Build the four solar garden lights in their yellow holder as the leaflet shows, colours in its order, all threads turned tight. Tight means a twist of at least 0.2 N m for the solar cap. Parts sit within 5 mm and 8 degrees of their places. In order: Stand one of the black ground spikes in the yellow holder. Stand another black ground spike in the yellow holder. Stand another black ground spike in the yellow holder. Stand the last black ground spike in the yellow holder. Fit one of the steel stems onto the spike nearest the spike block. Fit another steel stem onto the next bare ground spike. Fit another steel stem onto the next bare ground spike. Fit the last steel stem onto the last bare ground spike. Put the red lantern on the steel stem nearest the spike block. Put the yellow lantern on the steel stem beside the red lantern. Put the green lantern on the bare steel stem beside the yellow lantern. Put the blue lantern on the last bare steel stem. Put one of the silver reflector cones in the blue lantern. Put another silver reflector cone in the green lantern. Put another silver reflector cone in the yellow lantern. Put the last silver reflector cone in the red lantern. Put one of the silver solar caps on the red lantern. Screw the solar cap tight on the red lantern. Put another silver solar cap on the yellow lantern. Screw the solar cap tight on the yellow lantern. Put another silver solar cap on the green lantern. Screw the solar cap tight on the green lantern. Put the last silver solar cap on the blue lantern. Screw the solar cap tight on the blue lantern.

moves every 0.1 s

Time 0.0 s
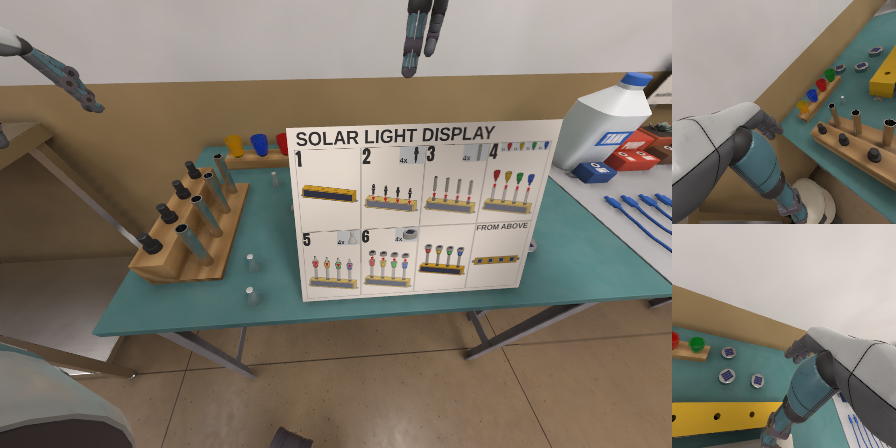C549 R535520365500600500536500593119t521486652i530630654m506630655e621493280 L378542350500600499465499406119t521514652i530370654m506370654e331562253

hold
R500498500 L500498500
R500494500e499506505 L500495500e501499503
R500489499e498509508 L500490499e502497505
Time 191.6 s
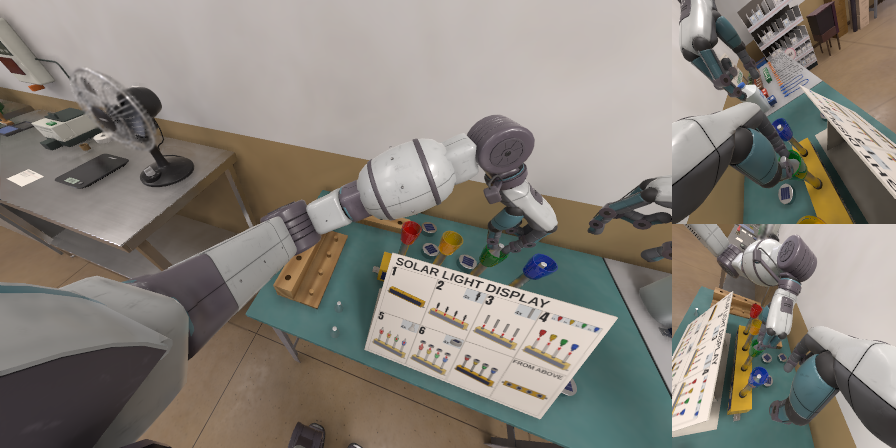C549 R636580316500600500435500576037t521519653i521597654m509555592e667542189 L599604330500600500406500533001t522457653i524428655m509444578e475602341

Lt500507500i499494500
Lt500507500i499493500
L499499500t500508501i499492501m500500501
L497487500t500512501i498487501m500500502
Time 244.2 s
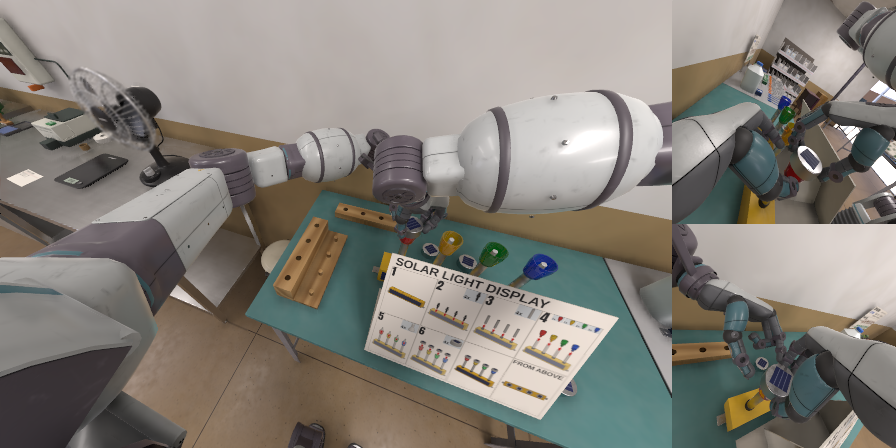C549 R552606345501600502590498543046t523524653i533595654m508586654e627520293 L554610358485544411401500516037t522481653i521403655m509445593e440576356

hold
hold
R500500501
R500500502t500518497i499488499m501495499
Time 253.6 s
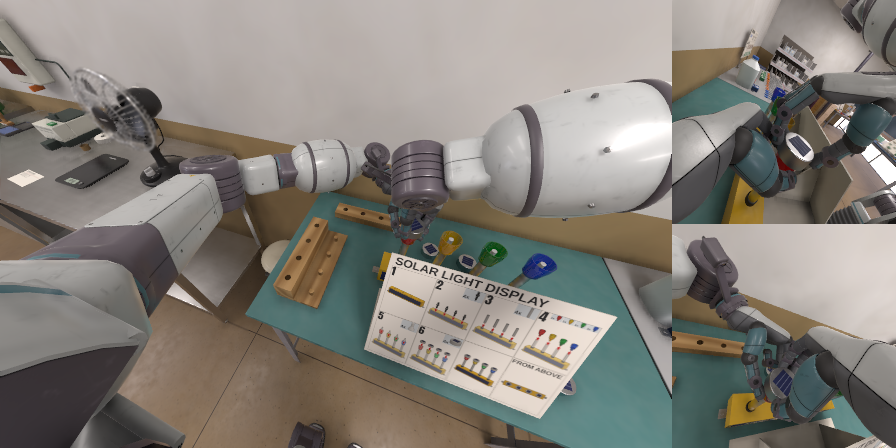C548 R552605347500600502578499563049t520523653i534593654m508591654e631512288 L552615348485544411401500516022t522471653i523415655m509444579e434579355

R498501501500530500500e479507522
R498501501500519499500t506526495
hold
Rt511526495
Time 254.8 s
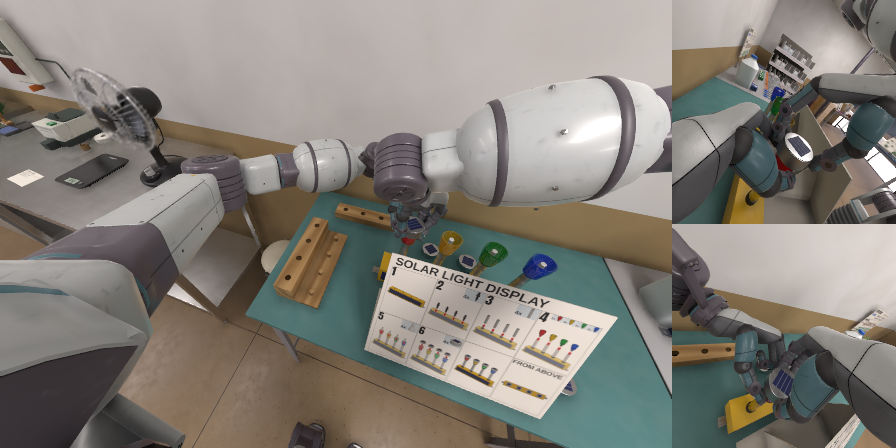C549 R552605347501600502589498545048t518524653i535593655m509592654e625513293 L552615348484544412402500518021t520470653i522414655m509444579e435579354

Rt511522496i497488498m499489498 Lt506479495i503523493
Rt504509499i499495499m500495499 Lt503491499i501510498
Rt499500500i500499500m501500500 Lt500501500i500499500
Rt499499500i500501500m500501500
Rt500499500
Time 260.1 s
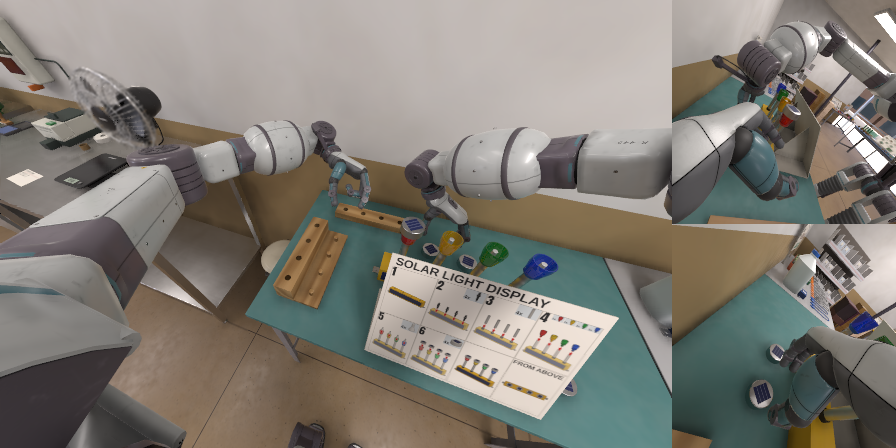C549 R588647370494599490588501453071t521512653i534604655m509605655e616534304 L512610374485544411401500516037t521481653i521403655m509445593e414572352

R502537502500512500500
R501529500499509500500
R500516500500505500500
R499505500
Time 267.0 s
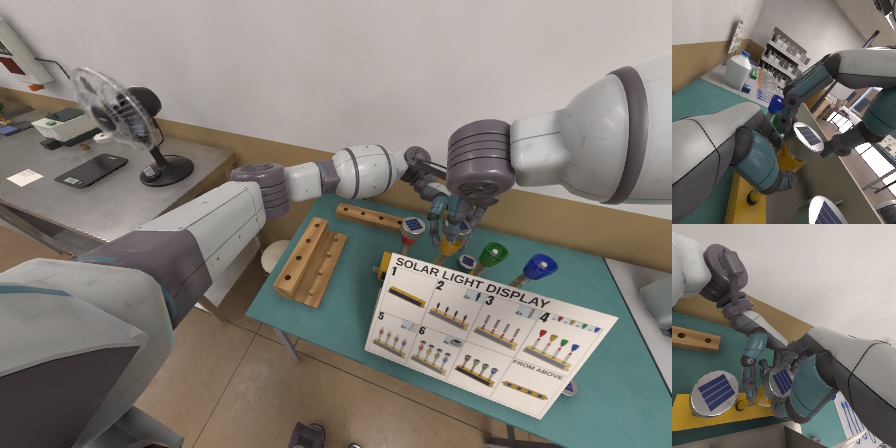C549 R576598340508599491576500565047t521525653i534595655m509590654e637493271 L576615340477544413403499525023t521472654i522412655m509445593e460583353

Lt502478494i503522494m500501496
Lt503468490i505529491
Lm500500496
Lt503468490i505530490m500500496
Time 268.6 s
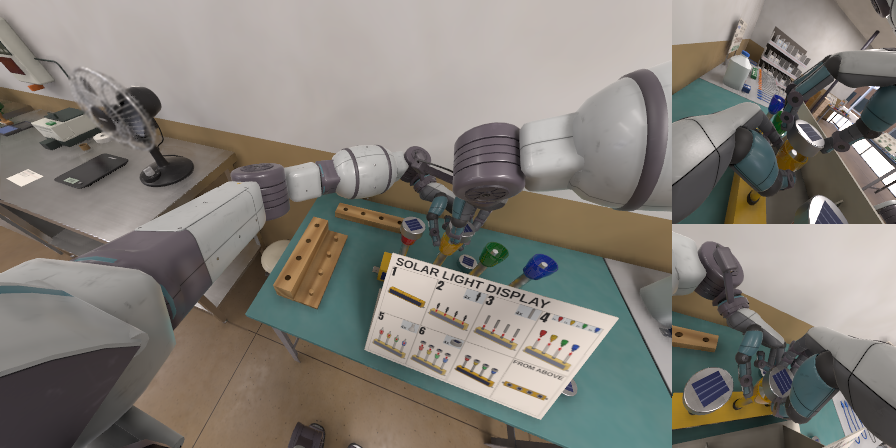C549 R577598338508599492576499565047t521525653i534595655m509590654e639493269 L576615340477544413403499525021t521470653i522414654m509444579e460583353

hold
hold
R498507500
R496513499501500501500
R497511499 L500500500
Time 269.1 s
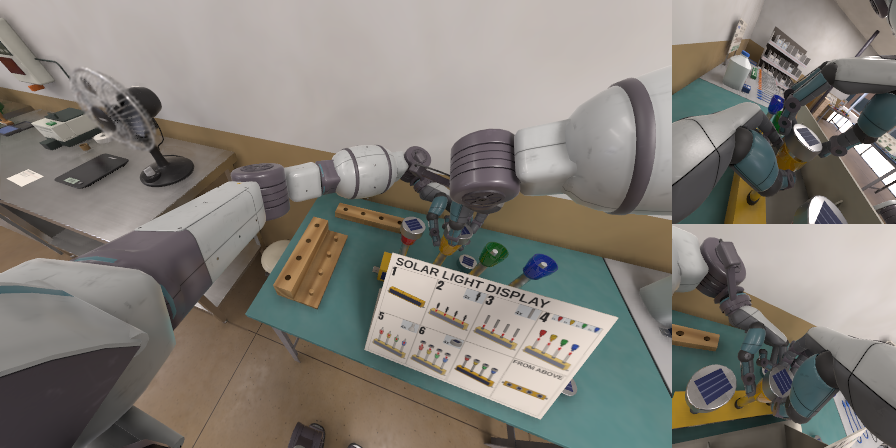C549 R576601338508599492576499565047t521525653i534595655m509590654e639495270 L576615340477544413403499525021t521470653i522414654m509444579e460583353

R499506500
R500505500
R500507499
R500505500
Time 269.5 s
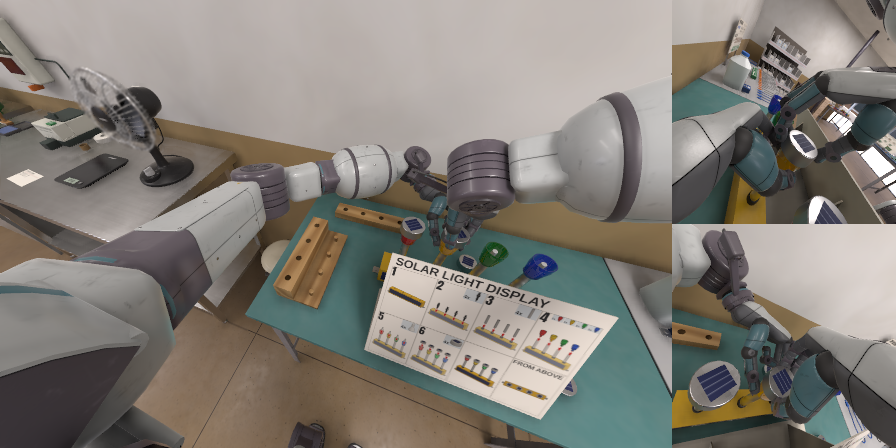C549 R576604338508599493576499565047t521525653i534595655m509590654e639497271 L576615340477544413403499525021t521470653i522414654m509444579e460583353

hold
hold
hold
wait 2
R499501500500521500500e486500518
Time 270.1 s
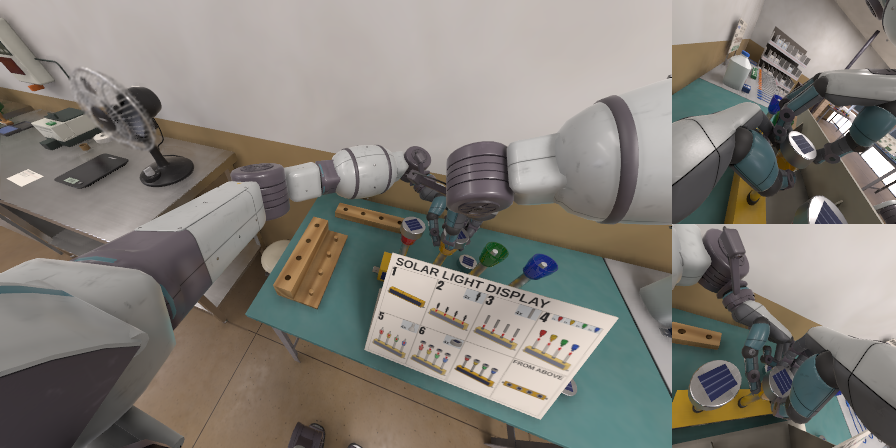C549 R576604338507599493576499565047t521525653i534595655m509589654e639497272 L576615340477544413403499525021t521470653i522414654m509444579e460583353

R499501500500542500500e475502532
R497501502499550499500
R497501502499551499500e478512530
R499502501499551499500
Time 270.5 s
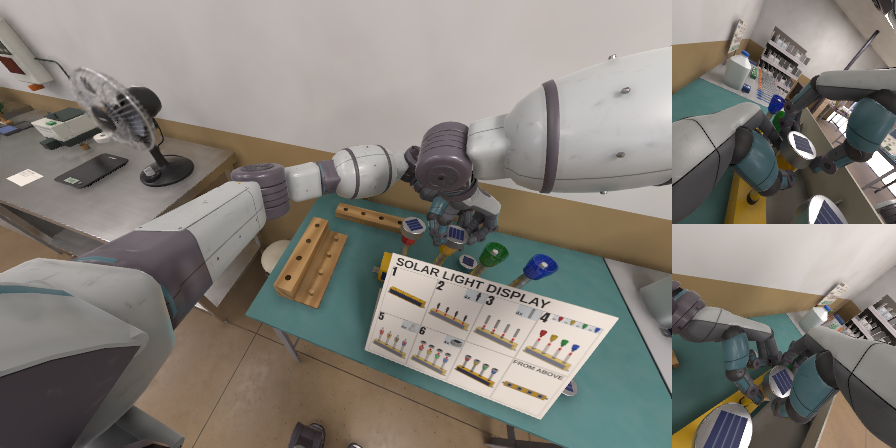C549 R575604337501600490600500503047t520525653i534594655m509589654e630500283 L576615340477544413403499525021t521470653i522414654m509444579e460583353

R500500501499548499500t502523495i498486498m500490497e489512517
R500500500499530499500t501508499i499495499m500496499
R499500500499511500500t500499500i500501500m500501500
R499500500499502500500
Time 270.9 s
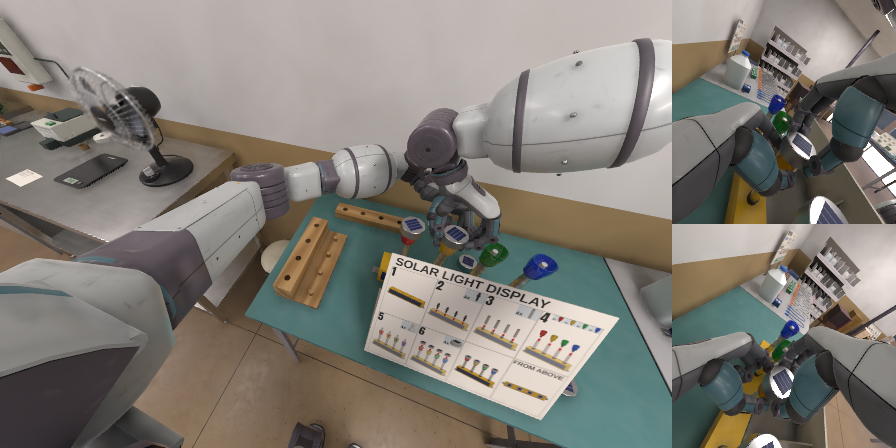C549 R574604337497599490591499459049t520523653i534595655m509590654e627503288 L576615340477544413403499525021t521470653i522414654m509444579e459583353

Ri500501500
Rt501500500i500501500m500501500
Rt501498500i500503500m500503500
Rt501496500i500505500m500504500
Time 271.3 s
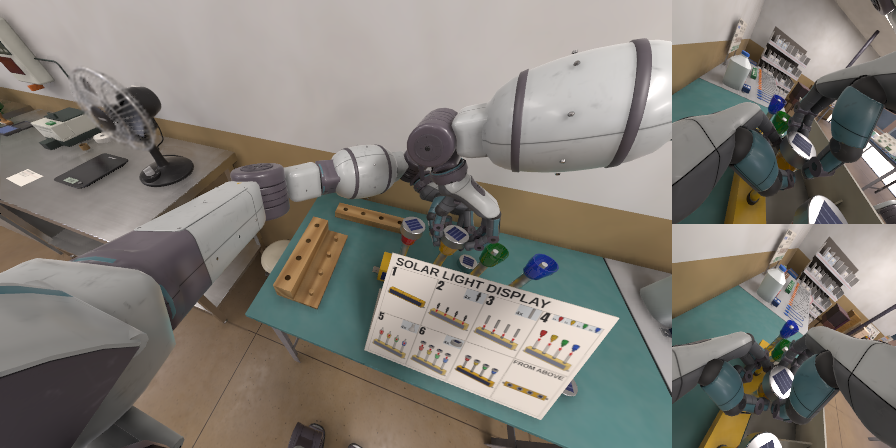C549 R574604338497599490591499459053t520522653i534597655m509593655e627503288 L576615340477544413403499525021t521470653i522414654m509444579e459583353

Rt500496500i500504500
Rt500497500i500501500m500503500
R500500500501496500500m500503500
R502500499506477500500t501497500i500501500m500504500
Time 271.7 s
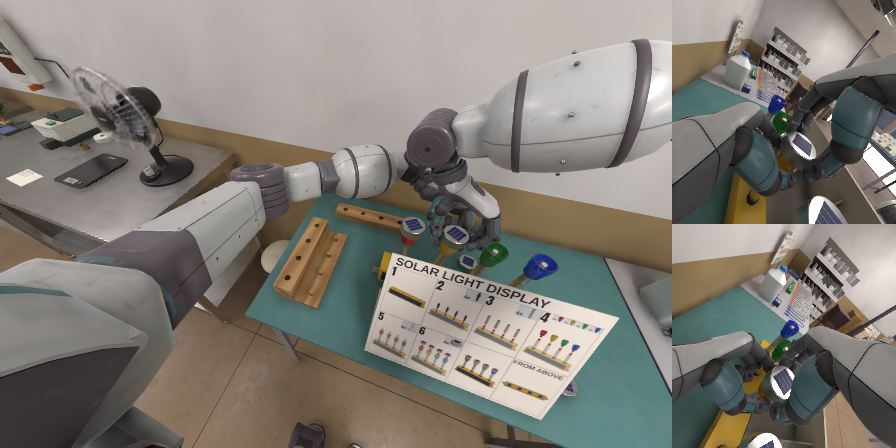C549 R574604338497599490592499461060t520518653i534600655m509597655e627503288 L576615340477544413403499525021t521470653i522414654m509444579e459583353

R504499499511456499500i499500500e517485476
R503498498510445500500e523483467
R502498498505443501500i500499500
R502500499501443501500e532494455
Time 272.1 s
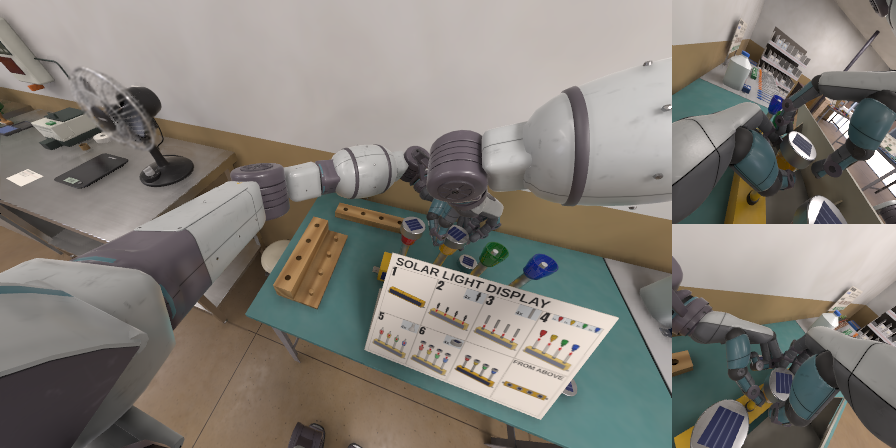C548 R576604338500600500595500532064t521516653i533600655m509600655e636498276 L576615340477544413403500525021t521470653i522414654m509444579e460583353

R502500501501443501500
R501499501501444501500e536503443
R502500500501446502500t500502500i500498500m501499500
R501499501501449502500t500503500i500499500e529508446
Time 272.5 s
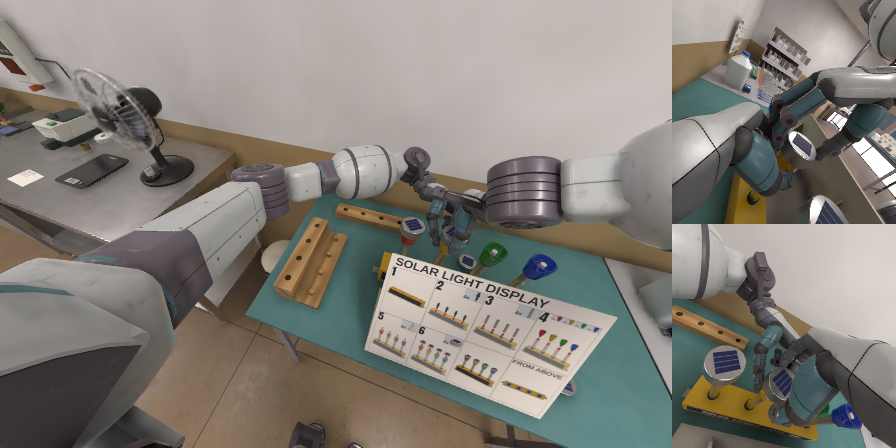C549 R576605339501600499541501591063t521516653i534600655m509598654e650499255 L576615341478544413403499525021t521470653i522414654m509444579e460584353

R501500500501453502500t501512499i499494499m500495499e521503456
R501499501501460502500t500502500i500498500m500498500
R501497503501470502500t500507500i500496500m500496500e505493479
R500500502501477502500t499497501i500500501m500501501
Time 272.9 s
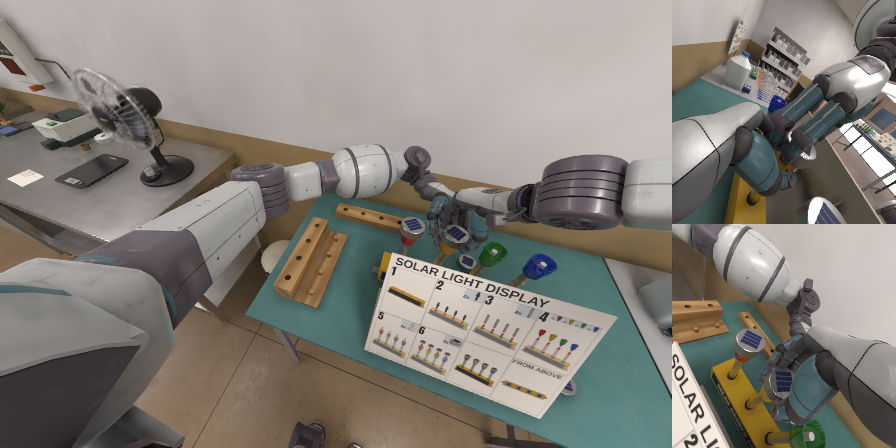C549 R576604339501600499483501599055t522521653i534597655m509596654e654498242 L576615341477544413403499525021t521470653i522414654m509444579e459583353

R500500501500480502500m500501500
R500499501500481501500t499497500i500501500e492479500
R501499501500482501500e484470507
R500499501500485501500t500504499i500496499m500497500e488479506 Lt505469491
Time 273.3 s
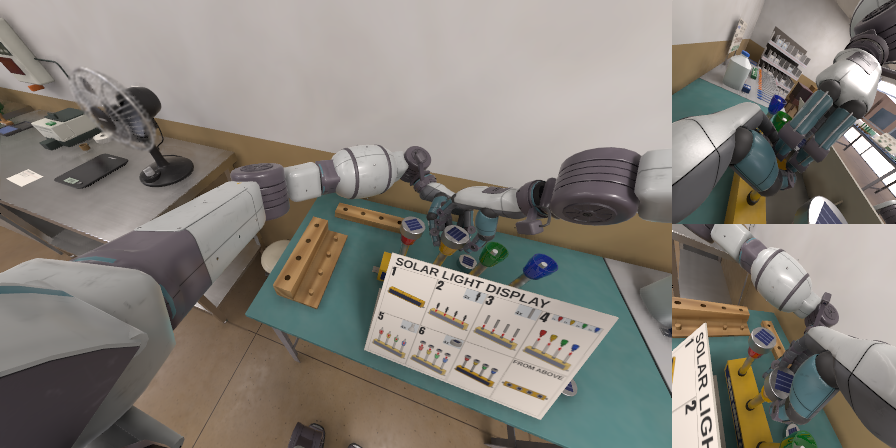C549 R576604339500600500455500589058t521519653i533597655m509597654e651489242 L576615340477544413403499525021t521470653i522414654m509444579e459583353

R500499502500492501500t500506500i500495500m500495500
R501501500i500495500
Rt500499500i500501500m500495500
R500500500500500500500i500501500m500499500
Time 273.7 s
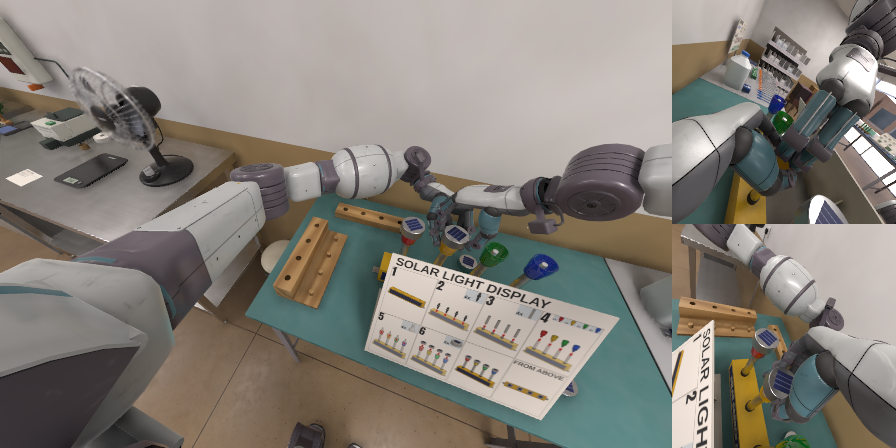C549 R576604339499600500449500586052t521521654i534595655m509592654e650487242 L576615340477544413403499525021t522470653i522414654m509444579e459583353

R500500500t501510499i500494499m500496499
Rt502524496i499488498m500492497
Rt503534492i498483497m499486496
R500501499500503500500e503504498
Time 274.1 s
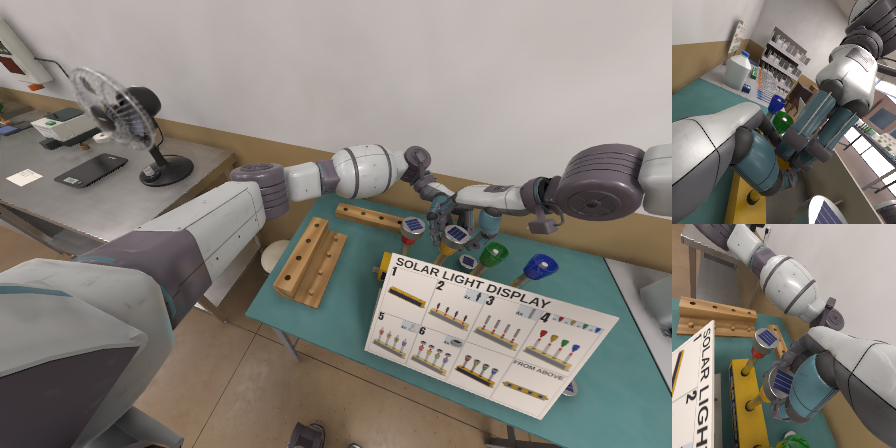C549 R576604339499600500449500586049t521523653i534594655m509591654e650487242 L576615340477544413403499525021t523470653i522414654m509444579e459583353

R499501499500511500500t503532492i498482497m499485496e512519493
R499501499500519500500e519534490
R500501499500522500500e520543492
R501500500500522500500e516540494 Le500500500
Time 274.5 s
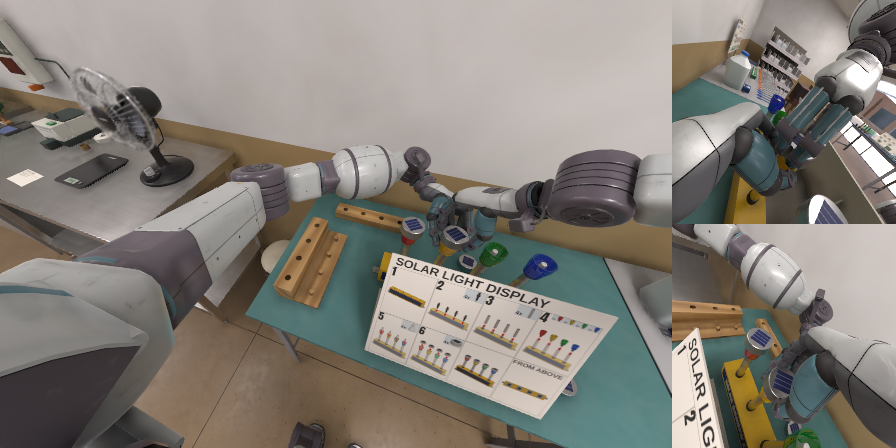C549 R576604339499600499470500595048t521523653i534593655m508590654e656500240 L576615340477544413403500525021t522470653i522414654m509444579e459583353

R500500500500524500500
R499501499500531499500
R498500499501537499500
R498501499501542499500e487501536
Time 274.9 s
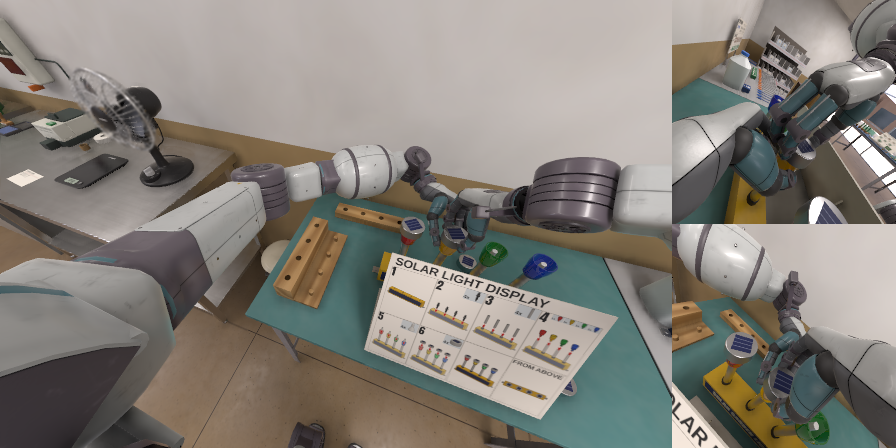C549 R576604339499600500514500599048t521523653i534593655m508590654e657508244 L576615340477544413403499525021t522470653i522414654m509444579e460583353

R499501499500548499500e476492550
R498501500499553498500
R498500500499555498500e463494562
R497502500499556498500
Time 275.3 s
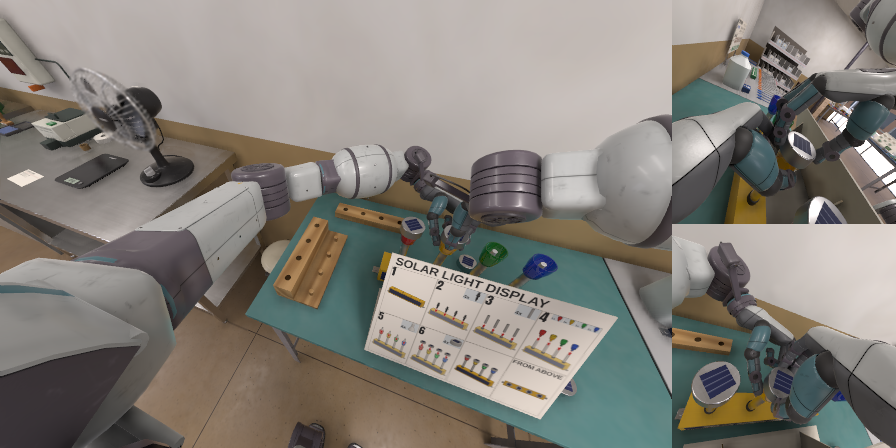C549 R576604338498600501578501562048t521523653i534593655m508590654e646506265 L576615340477544413403499525021t522470653i522414654m509444579e460584353

R497501500499557498500e462497553
R498501500499551498500e465496543
R499500500498532498500
R499500500498514498500
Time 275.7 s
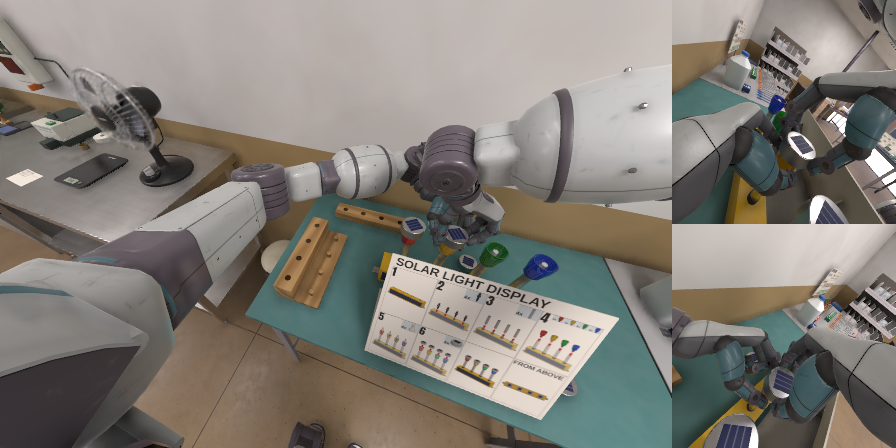C549 R576604338499600501600501499048t520523653i534593655m508590654e635506280 L576615340477544413403500525021t522470653i522414654m509444579e460583352

R500500499499506499500
R500500499500505499500
R500500500500505499500
R499501501500505500500
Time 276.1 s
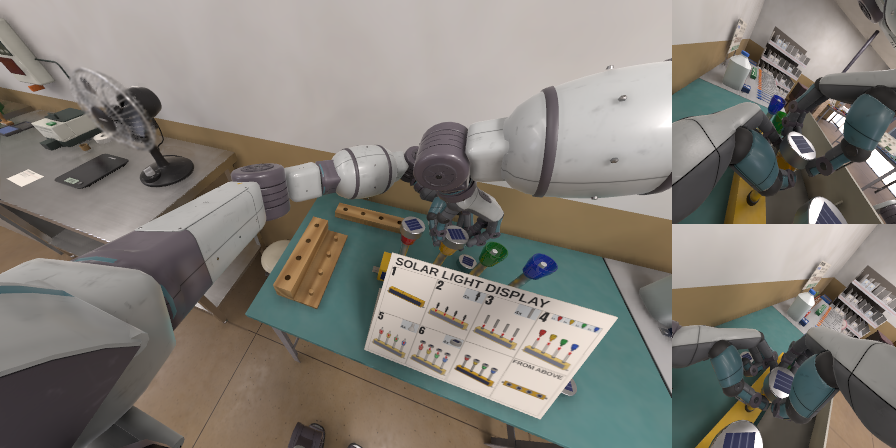C549 R575604338500600501600500491048t520523653i534593655m508590654e633506283 L576615340477544413403500525021t522470653i522414654m509444579e460584353

R500501501500505500500
R500500500500506500500
R500500500500506500500
R500500500500505500500
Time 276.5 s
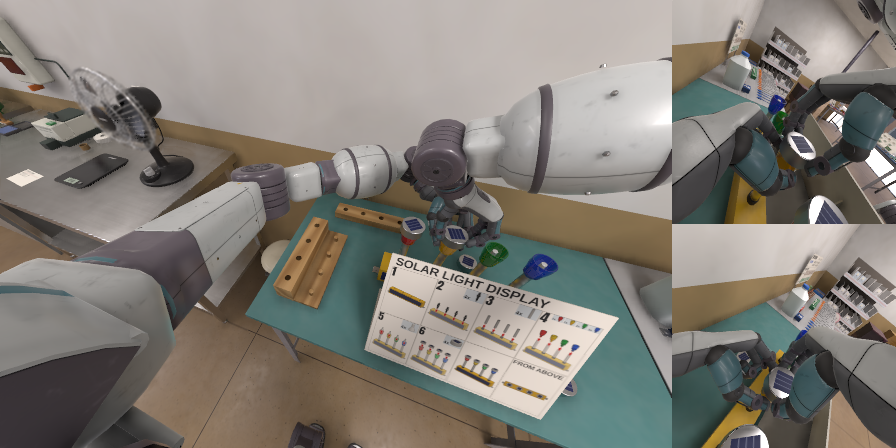C549 R575604338500600501598500482048t520523653i534593655m508590654e633507284 L576615340477544413403500525021t522470653i522414654m509444579e460584353

R500501500499505499500 Lt503469490
R500501500500505499500
R500501501500505500500e497496502
R500500500500505500500e496494502
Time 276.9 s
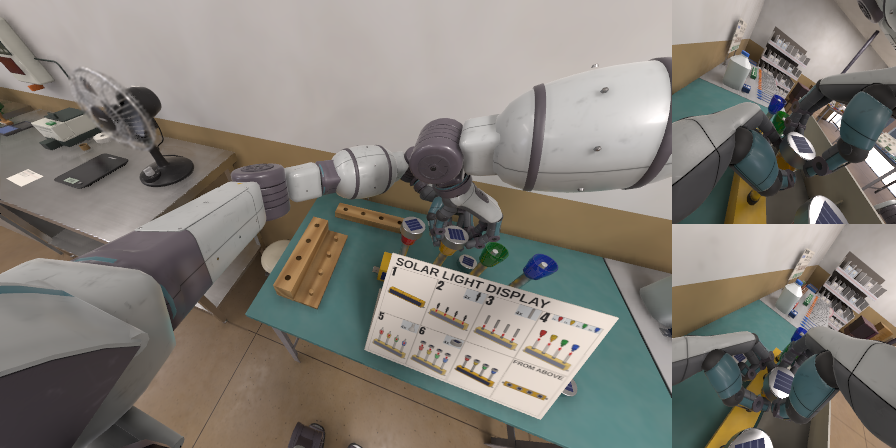C549 R575604338500600501597500475048t520523653i534593655m508590654e632507285 L576615340477544413403499525021t521470653i522414654m509444579e460584353

R500500500500505500500e494493503
R500500500500506500500e496494502
R500500501500506500500
R500500500500505500500e494494503
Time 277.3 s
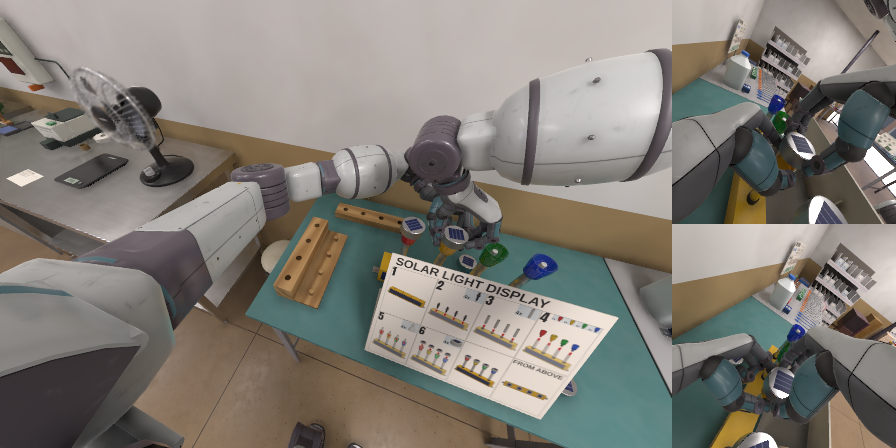C549 R575604338500600501595500467048t520523653i534593655m508590654e630505286 L576615340477544413403499525021t521470653i522414654m509444579e460583353

R495503500499503500500e478471508
R491504499498503501500e453440512
R496501499499505500500e436422508 Le500499500
R504499501501506500500t501516497i499490498m500492498e445437502
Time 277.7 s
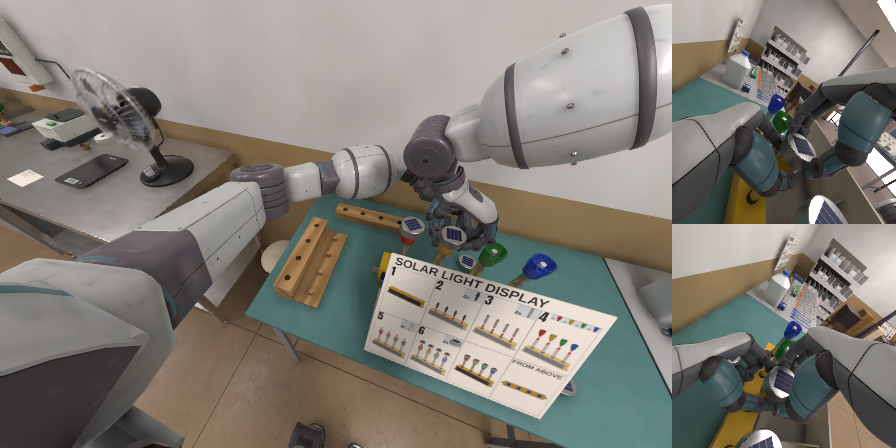C548 R574605338500600499592500462048t521524653i534594655m508590654e613483289 L576615340477544413403499525021t521471653i523416654m509444579e459584353

R505499502501504500500t499500500i500499500m500499500e472469499
R505499501t499500500i500501500m500501500
Rt501500500
R502500500t501501500i500502500m500501500
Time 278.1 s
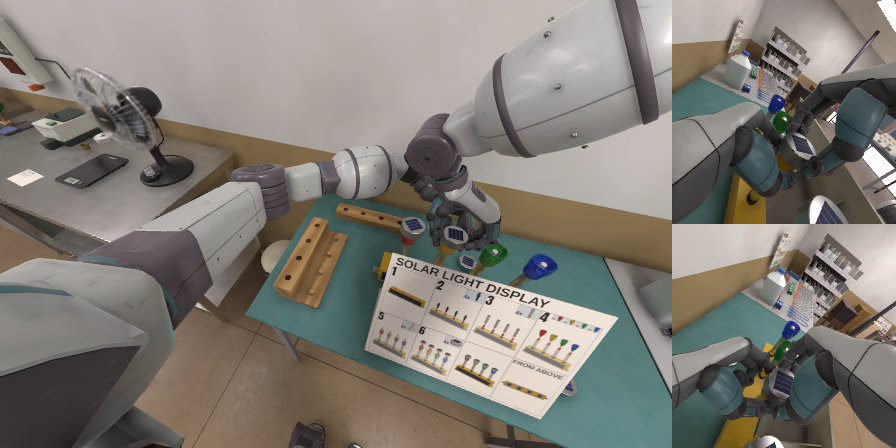C549 R575605338500600500591500459052t520520653i534595655m508592654e605476289 L576615340477544413403499525021t521470653i523415654m509444579e459583353

Rt501500500m500501500
Rt501497500i500504500m500505500
Ri500503500
Ri500501500m500503500
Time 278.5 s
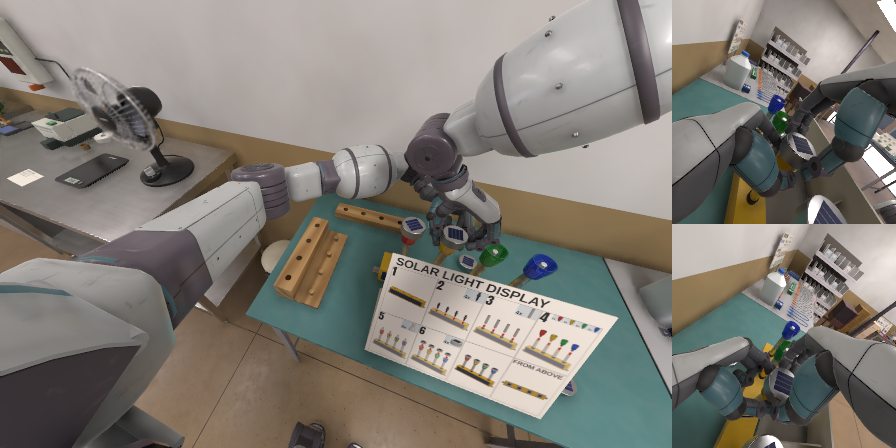C549 R575605338500600500591500459059t520518653i534598655m508596654e606476289 L576615340477544413403499525021t521471653i523415654m509444579e460583353

hold
R501500500500487500500t500497500i500503500m500504500
R501500500500465500500t500498500i500503500e507489487
R501499499501449500500
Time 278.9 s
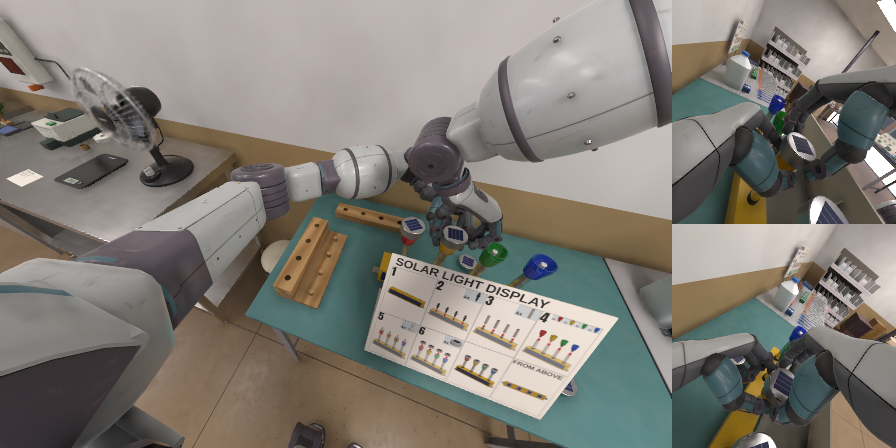C549 R576605338500600500598500481063t521516653i534600655m508599654e607474286 L576615340477544413403499525021t521471653i523415654m509444579e460583353

R501499498501444501500t501500500e520485471
R502499499501443501500m501500500
R502500500501443501500i501500500e536495460
R502500501501444501500
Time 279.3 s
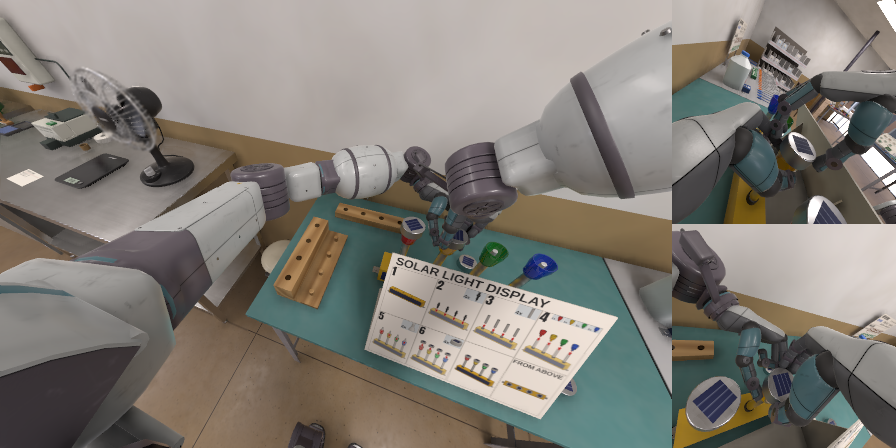C548 R576605339500600500580500560064t521516653i534600655m509600654e618469273 L576615340477544413403499525021t521471653i523415654m509444579e460583353

R501500501501446501500e556518450 Lt505468491i505529491
R500500500501450502500t500503500i500497500m500499500e561532448
R501501500501456502500t500506500m500498500e553535453
R502501501501460502500t500501500i500499500m500499500e541532460
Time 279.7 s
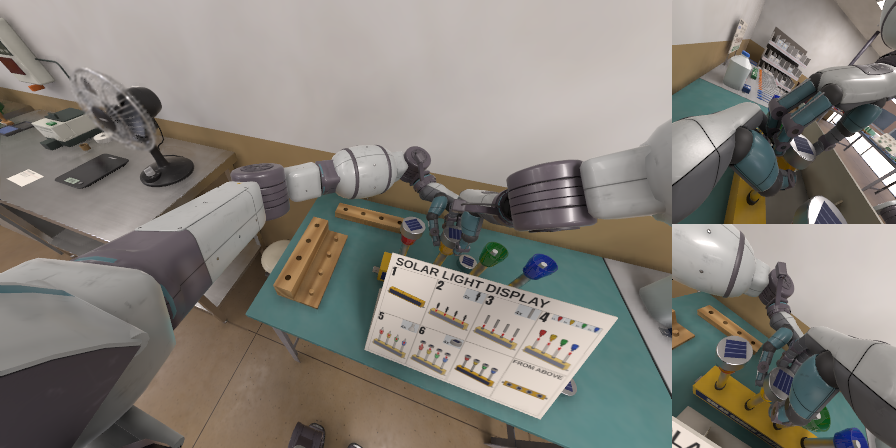C549 R576605339501600499519500598060t521518653i534598655m509598654e639478254 L576615340478544413403499525021t522470653i523414654m509444579e459583353

R501499502501465502500t500502500i500499500e530524467
R500499502500472502500m500500501e520516477
R499499502500478502500e513514486
R500499502500481502500m500499500e509509490
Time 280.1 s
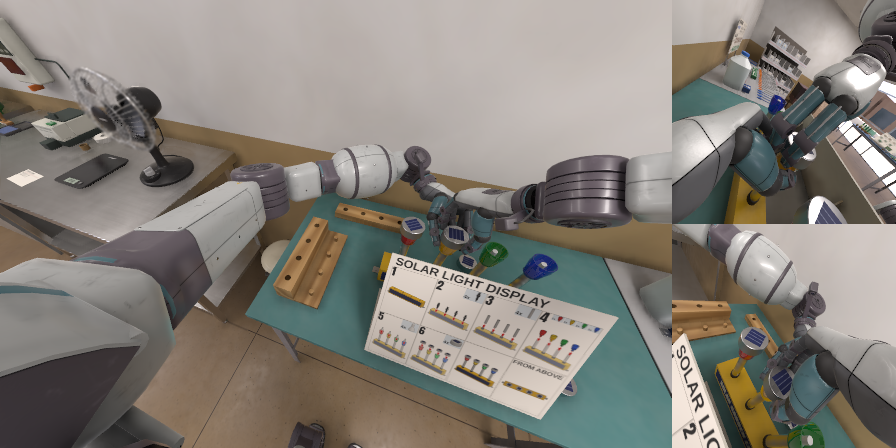C549 R576604339501600500475500597057t522519653i534597655m509597655e648485245 L576615340477544413403499525021t522470653i523414654m509444579e459583353

R500500501500482501500e506507494
R500499501500482501500e504504496
R500500501500485501500t500502500i500497500m500497500e502503499
R500499502500492501500t500505500i500495500m500495500
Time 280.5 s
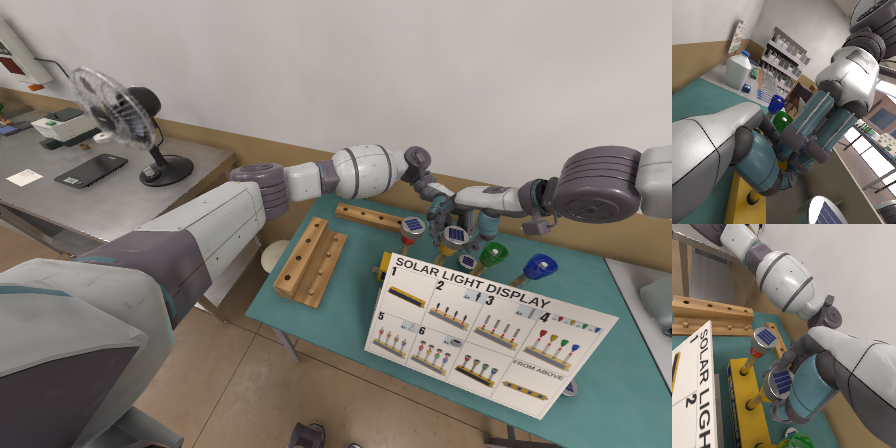C549 R576604339500600500451500587056t522520653i534597655m509596654e649487243 L576615340477544413403499525021t522470653i523414654m509444579e459583353

Ri500494500m500495500
Rt500499500i499500500m500495500
R500500500500500500500m500495500
Rt500510499i499494499m500496499
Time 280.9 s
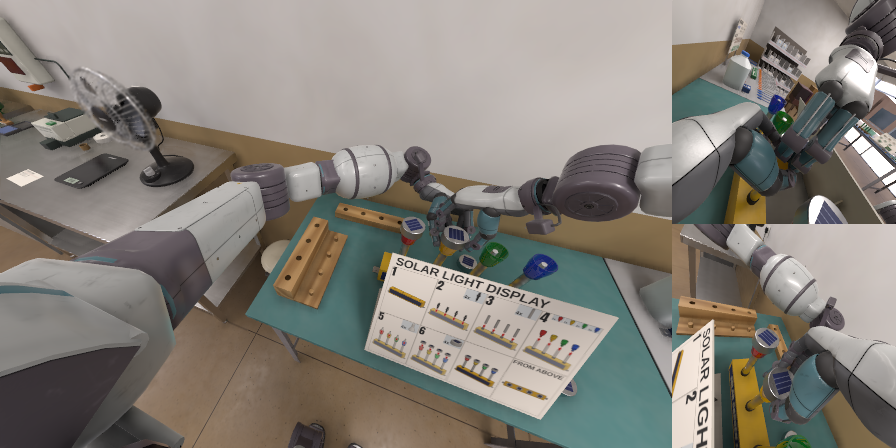C549 R576604339500600500449500586053t522519653i533595655m509591655e649487243 L576615340477544413403499525021t522470653i523414655m509444579e460583353

Rt501524496i499488498m500492497
Rt503535492i499483497m499487495
R500501499500503500500t503533492e505508497
R499501499500511500500t503533492i499482497m499486496e514524492
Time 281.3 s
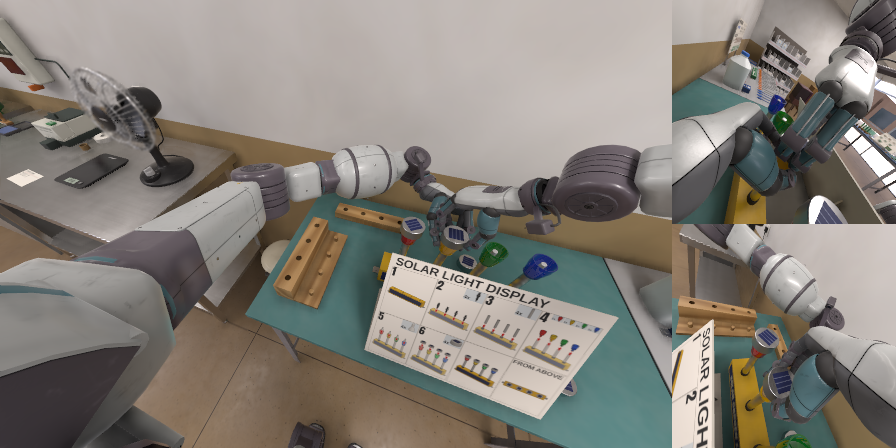C549 R576605339500600500450500587048t521523653i534593655m509590654e650488243 L576615340477544413403500525021t522470653i523414655m509444579e460583353

R500501499500518500500e520537489
R501501499500522500500e520542491
R501499500501522500500e516539494 Le500498500
R500500500501523500500
